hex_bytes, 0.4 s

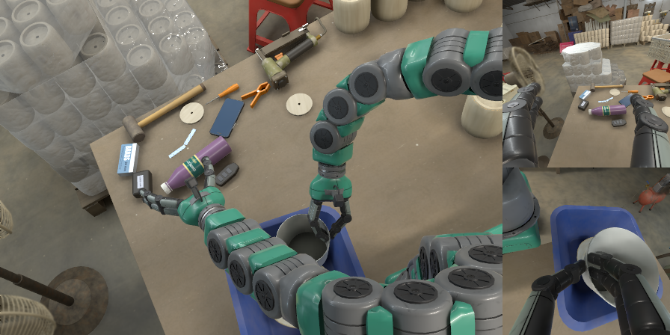R -37 1073 390, -14 75 -65, -96 -27 -10, 0, tips 0 -7 145, 12 9 146, -12 7 147. L -337 877 461, -62 29 73, 79 20 58, 126, tips 0 75 145, 12 -74 147, -12 -74 147. Camera 1332, -18 87 47, 98 20 0

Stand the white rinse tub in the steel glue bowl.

7DB8238D981D80B7DEFFF8007F580E8008008008008008008007FF800800800800000800800800800800800800800800
